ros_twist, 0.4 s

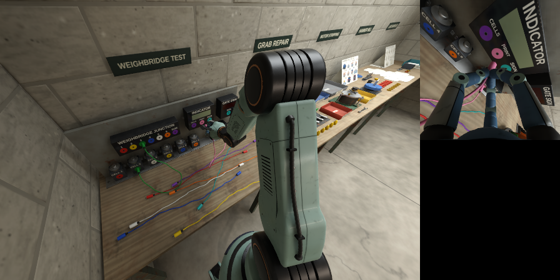R 582 -160 1061, 89 -4 -45, 18 -87 45, 2, tips 0 -9 147, 6 3 145, -8 7 147. Base. Camera 39 167 1567, 62 -38 -69, -52 -85 0

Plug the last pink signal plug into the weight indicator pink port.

twist: {linear: {x: 0.058, y: 0.004, z: -0.003}, angular: {x: 0.02, y: 0.03, z: -0.02}}
gripper: {position: 0.000}
thumb: {thumb_x: 0.000, thumb_y: 0.000, thumb_z: 0.000}
index: {index_x: 0.000, index_y: 0.000, index_z: 0.000}
middle: {middle_x: 0.000, middle_y: 0.000, middle_z: 0.000}
cmd_vel: {linear: {x: 0.000, y: 0.000}, angular: {z: 0.000}}
